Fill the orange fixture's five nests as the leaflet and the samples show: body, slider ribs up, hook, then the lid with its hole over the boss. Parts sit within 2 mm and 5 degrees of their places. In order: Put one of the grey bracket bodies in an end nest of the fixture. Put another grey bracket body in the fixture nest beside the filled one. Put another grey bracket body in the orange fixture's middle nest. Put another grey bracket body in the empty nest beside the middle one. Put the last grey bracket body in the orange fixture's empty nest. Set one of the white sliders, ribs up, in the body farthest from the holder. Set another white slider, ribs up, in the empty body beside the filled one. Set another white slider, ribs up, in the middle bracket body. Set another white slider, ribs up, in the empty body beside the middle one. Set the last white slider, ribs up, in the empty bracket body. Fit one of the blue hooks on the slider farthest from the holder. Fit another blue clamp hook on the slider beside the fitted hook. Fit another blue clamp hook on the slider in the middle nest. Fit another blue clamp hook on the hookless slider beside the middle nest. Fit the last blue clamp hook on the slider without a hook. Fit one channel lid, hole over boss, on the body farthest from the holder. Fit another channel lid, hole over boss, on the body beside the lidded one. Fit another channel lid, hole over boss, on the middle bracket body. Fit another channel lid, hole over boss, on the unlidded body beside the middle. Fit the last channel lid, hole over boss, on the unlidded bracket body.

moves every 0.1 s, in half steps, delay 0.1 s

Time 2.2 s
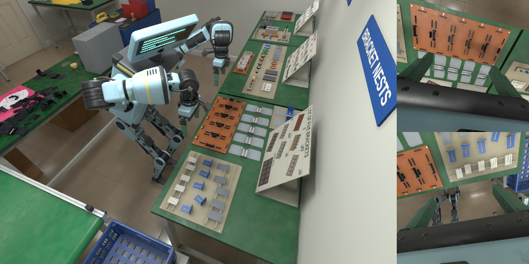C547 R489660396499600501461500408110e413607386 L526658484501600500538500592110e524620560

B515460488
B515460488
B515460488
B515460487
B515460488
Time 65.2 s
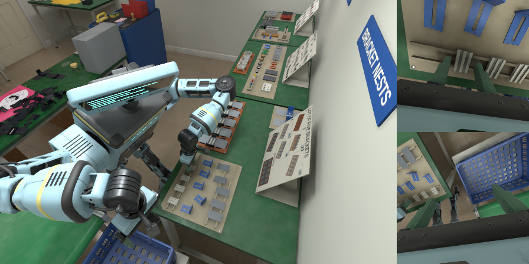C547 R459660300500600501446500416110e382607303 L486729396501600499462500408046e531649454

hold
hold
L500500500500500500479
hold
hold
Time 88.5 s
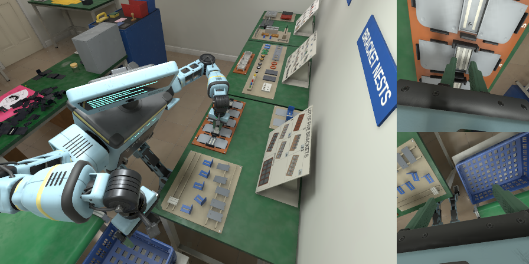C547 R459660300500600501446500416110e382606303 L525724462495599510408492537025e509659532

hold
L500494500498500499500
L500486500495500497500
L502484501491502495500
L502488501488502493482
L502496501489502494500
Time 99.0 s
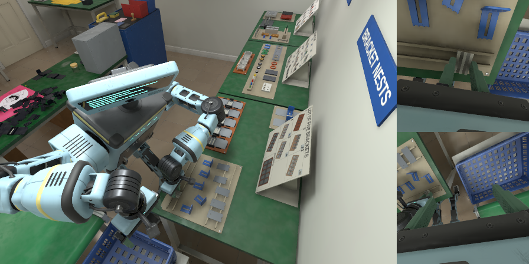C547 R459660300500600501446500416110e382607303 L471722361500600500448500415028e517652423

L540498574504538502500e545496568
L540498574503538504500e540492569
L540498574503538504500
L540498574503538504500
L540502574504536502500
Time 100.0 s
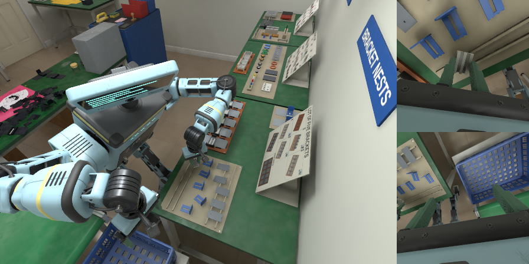C547 R459660300500600501446500416110e382606303 L493721399498600505406500467028e532651460

L539498571500536504500e503496590
L539498571500536504500e497498589
L540498572501538503500
L540500572501538503500
L539502571502536505500
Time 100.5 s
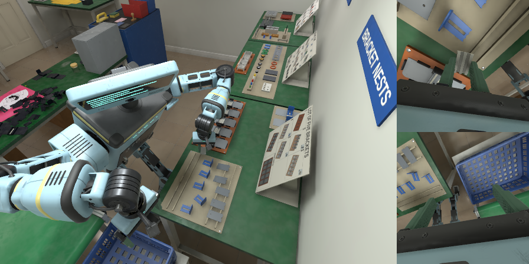C547 R459660300500600501446500416110e382606303 L504721419497600507400497501028e533651485

L540500569502536505500
L540502569501538503500
L535508565501534503500
L527514547501526503500
L516516529501516503500
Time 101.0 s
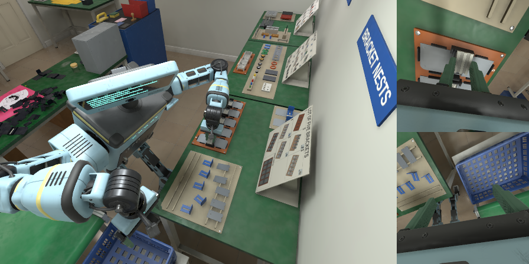C547 R459660300500600501446500416110e382606303 L514722437495599509406493533028e526654507

L507512513
hold
hold
hold
L500502500
L500506500
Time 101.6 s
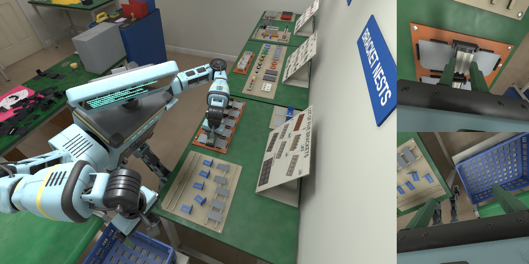C547 R459660300500600501446500416110e382606303 L516724440495599510408492537028e524656511

L500510500e502494496
L501512498e502498496
L499510497e502504496
L500508500e501502498
L500506500
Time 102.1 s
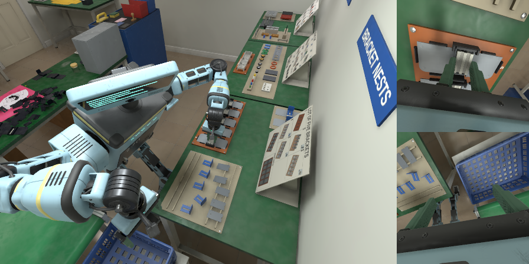C547 R459660300500600501446500416110e382606303 L516727440495599510408492537028e525656510

L501502498
L501502498496500498500
L501504498492500493500
L500504500489500492500
L499504502489500492500
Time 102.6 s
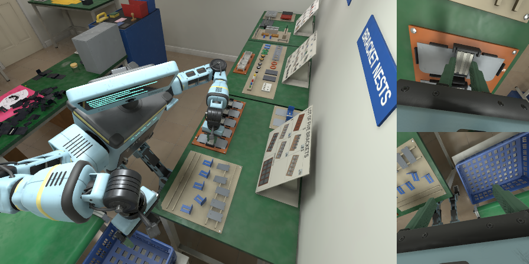C547 R459660300500600501446500416110e382606303 L516728439499600505407497538028e524657513

L497504501492500493500
hold
L500500500
hold
hold
L500500500500500500508
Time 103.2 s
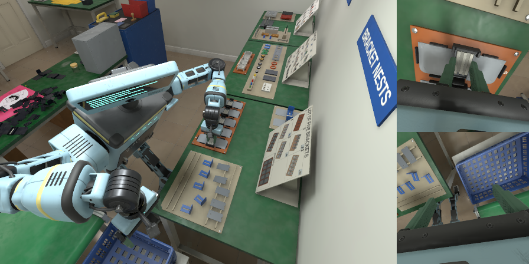C547 R459660300500600501446500416110e382606303 L516728439502600501407501538028e523657515

hold
hold
hold
hold
hold
L498486495
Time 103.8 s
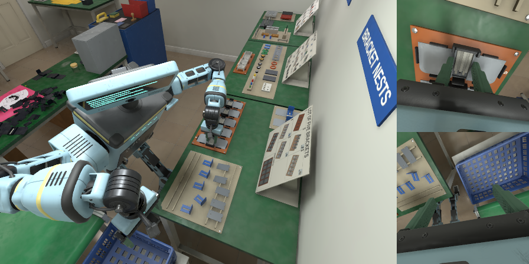C547 R459660300500600501446500416110e382606303 L516728439502600501407501538036e523657515

L500472484
L499464452498502499500
L498466419500504500492
L497474401e542472393
L496482395500502500500e534474387
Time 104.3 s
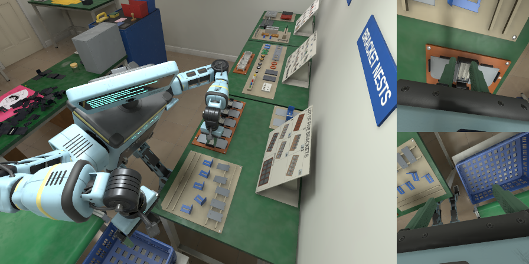C547 R459660300499600501446500416110e382606303 L515720424502600501408501539028e529653499

L496490395498504499500
L496496402
L498506428497502501500
L499512456
L500512484
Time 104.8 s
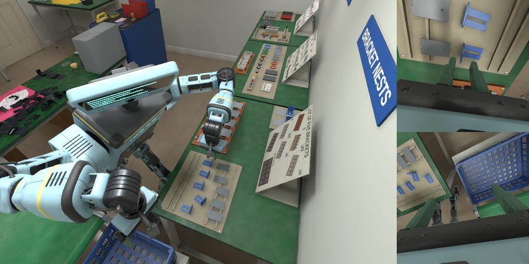C547 R459660300500600501446500416110e382606303 L514720402501600500409501542028e533652476

hold
hold
hold
L500514500
L500528500
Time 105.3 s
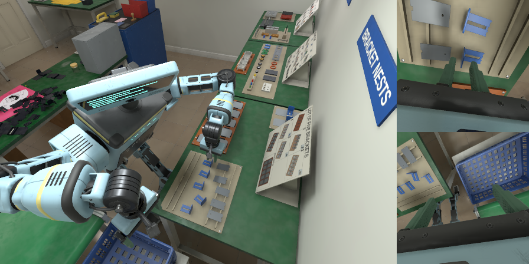C547 R459660300500600501446500416110e382606303 L514721401502600500409502542028e533652476

L500532500
L500524500
L500516500
L500510500
hold
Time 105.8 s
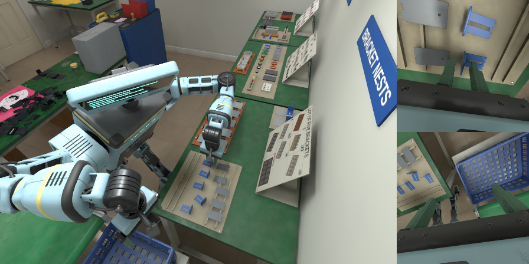C547 R459660300500600501446500416110e382606303 L514728401502600500409502542028e534656475

hold
L500500500500500500472
hold
hold
hold
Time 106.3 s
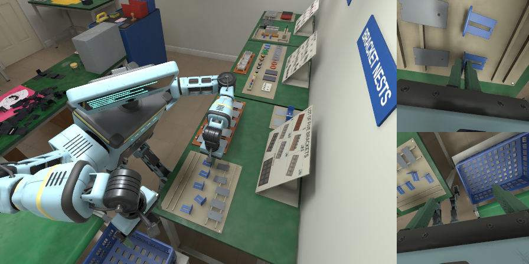C547 R459660300500600501446500416110e382606303 L514728401502600500409502542002e534656475

hold
hold
L501484503e498484499
L504468509500498500500
L510456535500488500500
L517454564502478501500
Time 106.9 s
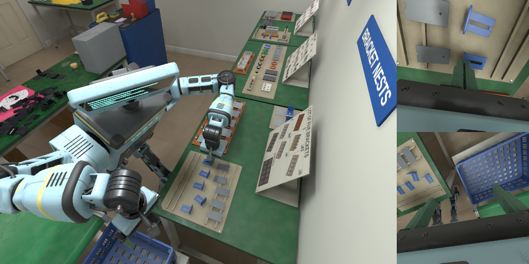C547 R459660300499600501446500416110e382607303 L514725402502600500409502541001e534653476

L524468586504470502500
L529482598504466502500
L530492600502464501500e469502608
L530496600502464501500e462508604
L530500600504464502500e454512600
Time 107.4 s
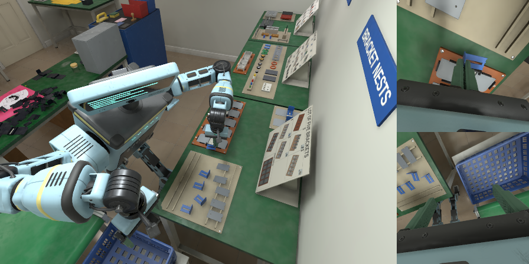C547 R459660300500600501446500416110e382606303 L522717428501600501401501511001e526652507

L529502602504464502500
L530498600504464502500
L531498601504466500500
L532500600504466500500
L531500599504464500500
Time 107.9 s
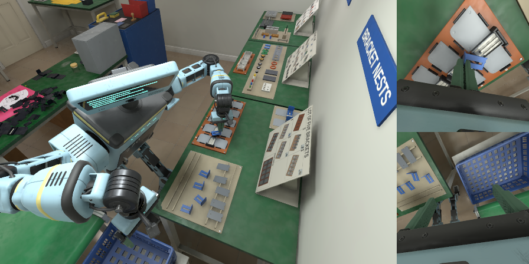C547 R459660300500600501446500416110e382606303 L530717456498600504403499478001e510658531

L532500600504464500500
L532500600503466499500
L531498601503466499500
L531498601504464500500
L532500600505464498500e452520526
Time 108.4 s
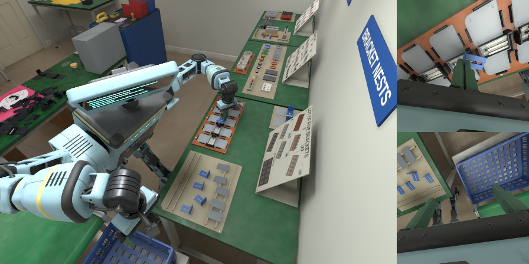C547 R459660300500600501446500416110e382606303 L539716484496600505415500447001e493663545

L534500601505464498500e456522522
L533500602505464498500e463516518
L533500602505466498500e470508513
L530502603506466501500e479508509
L533500602505464498500e485506506
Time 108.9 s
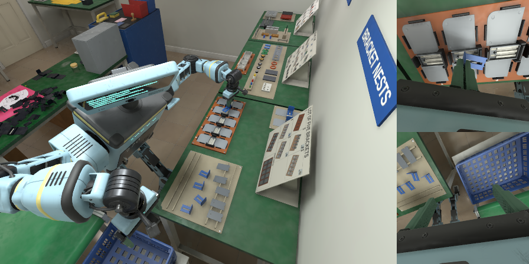C547 R459660300500600501446500416110e382606303 L547716512495600508438503422001e484667549

L532504600505466498500e491500504
L530508591505468498500e495502502
L521514566505478498500
L512516536504488497500
L507510517
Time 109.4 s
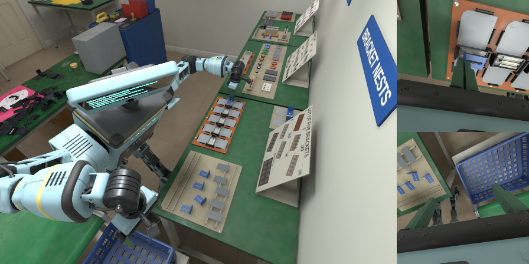C547 R459660300500600501446500416110e382606303 L554718534493599509461506408001e482668550

L502504505501498498500
L500500500
hold
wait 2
L501502498
L501506498
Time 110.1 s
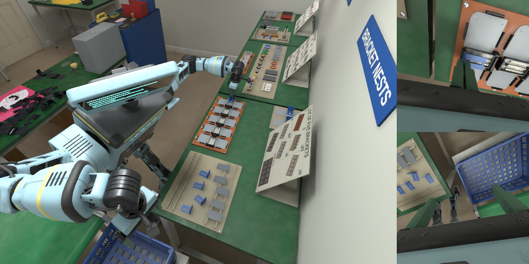C547 R459660300500600501446500416110e382606303 L554719535494599510463507408001e482668550

L500510500
L500512500
L500512500
L500510500
L500506500
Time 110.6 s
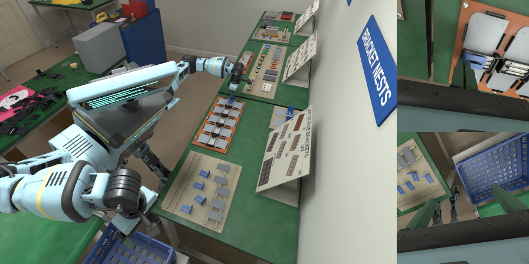C547 R459660300500600501446500416110e382606303 L554722535494599510463507408001e482667550

hold
L503502499
L502504501496500495500
L499506502490500493500
L497506501487500491500
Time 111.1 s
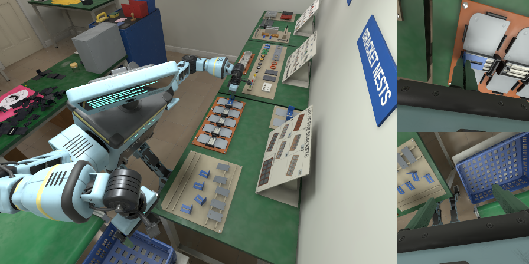C547 R459660300500600501446500416110e382606303 L555723535495599509463506407001e482668550

L497506501489500492500
hold
L500502500
hold
hold
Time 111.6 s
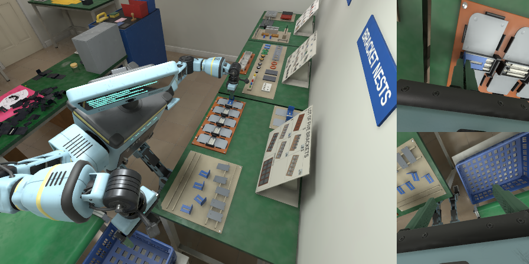C547 R459660300500600501446500416110e382606303 L554724536500600502463502407001e478669551

L500500500500500500513
hold
hold
hold
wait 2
L500484500
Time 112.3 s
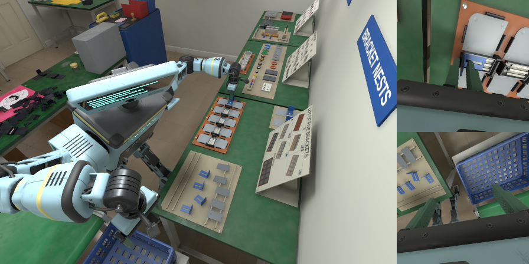C547 R459660300500600501446500416110e382606303 L554724536500600502463502407014e478669551

L499464497500502500500
L496438486500506500500e503500499
L491424470500510500514e505500498
L482438440500518500500e505498498
L473466415500528500500e505498498
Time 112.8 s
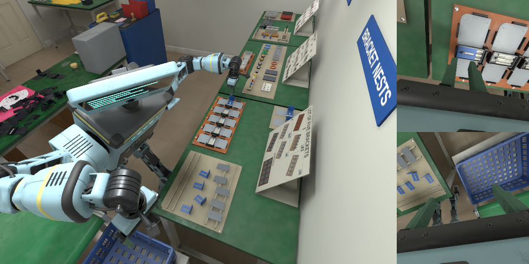C547 R459660300500600501446500416110e382607303 L553711531501600502458502409028e478669551

L469490401499532502500e515498494
L468504396499532502500e517498493
L468510396499532502500
L466510395499534502500
L468508396499534502500
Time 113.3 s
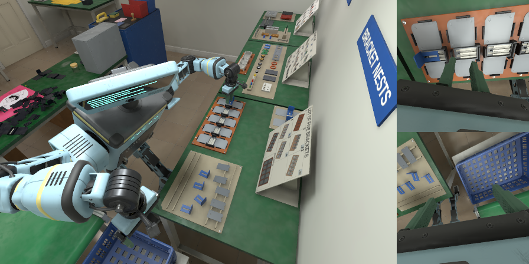C547 R459660300500600501446500416110e382606303 L545709504501600502433502426028e482668550

L467508398497532501500
L467510398497532501500
L467508398499532502500
L469508399499532502500
L469508399498532499500
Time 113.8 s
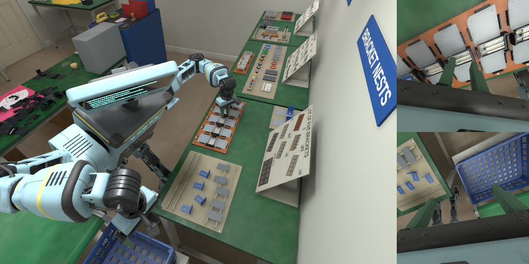C547 R459660300500600501446500416110e382606303 L536712476501600502413501450028e495662543

L469508399498532499500
Re502500501 L469508399499532502500e572474434
L469508399499534502500e571470425
L470506400500532500500e569472415
L469508399500532500500e565478410
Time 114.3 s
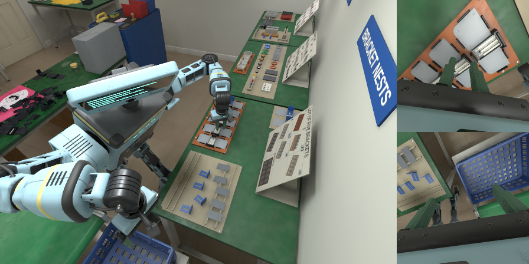C547 R459660300499600501446500416110e382606303 L528714448501600501402501479028e514656527

L470508400498532499500e557482404
L470508400497532501500e549484397
L470508400499532502500e543486396
L471508398500534500500e536492388
L471508398498534499500e526494389
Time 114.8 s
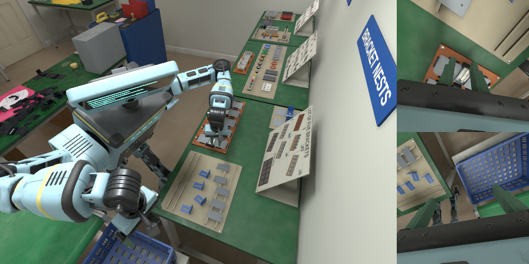C547 R459660300500600501446500416110e382606303 L518717417501600501401501512028e531650493

L471508398498532499500e518494387
L470508400498532499500
L472510401498532499500
L473512408500530500500
L480512432500522500500
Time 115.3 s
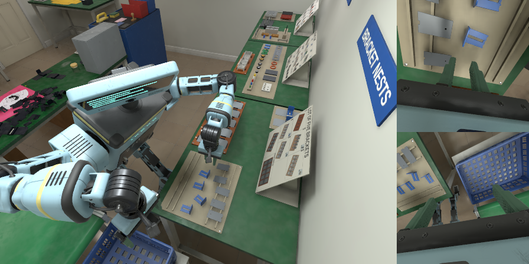C547 R459660300500600501446500416110e382606303 L510719390501600501409501541028e533651463

L489510458498512499500
L496506482498506499500
L498502495
hold
hold
L501516503
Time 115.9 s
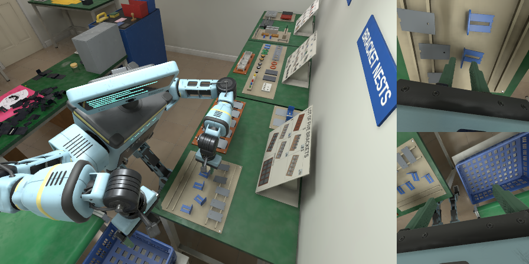C547 R459660300500600501446500416110e382606303 L508721384502600500412502547028e532652457

L501530503
L501530503
L500524500
L501516498e499500497
L500510500
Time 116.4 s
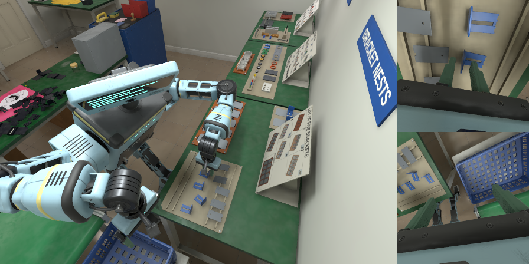C547 R459660300500600501446500416110e382606303 L509727384502600500412502547028e532655457

hold
hold
hold
L500498500499500502472
hold
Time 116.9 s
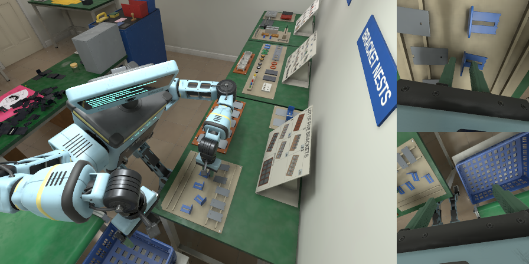C547 R459660300500600501446500416110e382606303 L509728384502600500412502547028e532655456

hold
hold
hold
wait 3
L501486503500498500500
L503472511500494500500
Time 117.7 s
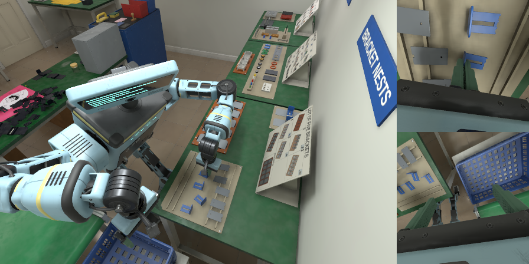C547 R459660300500600501446500416110e382606303 L509728384501600500412501547001e532655457

L512464541500484500500
L520466572502474501500
L525476591504466502500
L526486598504464502500
L526492598504464502500e494494604
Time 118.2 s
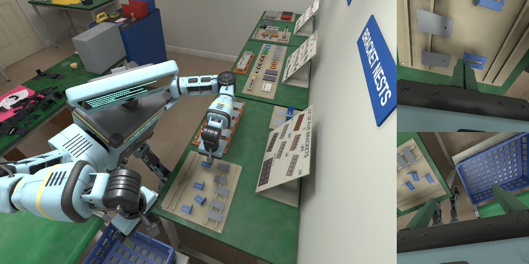C547 R459660300500600501446500416110e382606303 L513720401500600501404500527001e533651478

L526494598504464502500e486496602
L526494598504464502500e479504602
L527494597504464500500e473506604
L526496598504464500500e466510600
L527496597504462500500e459512601
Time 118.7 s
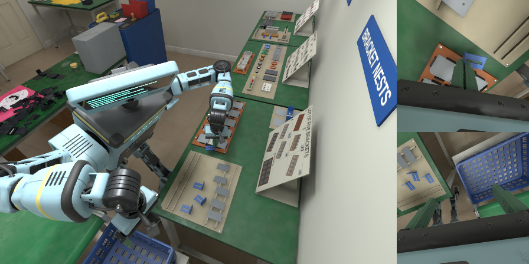C547 R459660300500600501446500416110e382606303 L521718428499600503400499493001e526652506

Re500502500 L527496597504464500500e451512594
L527496597504464500500
L528494595504464500500
L530494596503464499500
L530496596503464499500
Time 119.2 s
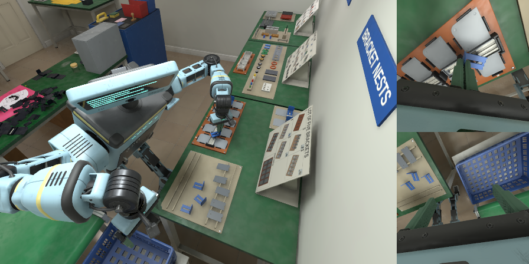C547 R459660300500600501446500416110e382606303 L529716455497600505409500459001e511657530

L529496598504464500500
L528496595504464500500
L529496598505464498500
L529494598505464498500e441522536
L529496598505464498500e446524532
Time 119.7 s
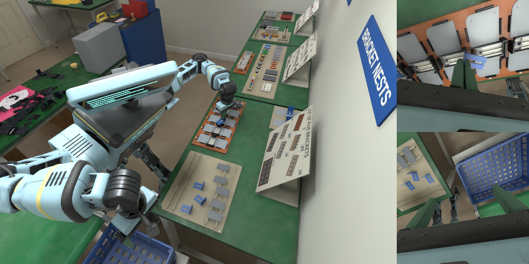C547 R459660300500600501446500416110e382606303 L536715482496600507428502431001e494663544

L530496596505464498500e455522524
L532500597505464498500
L528508595505464498500
L526514587505468498500
L519522561505478498500
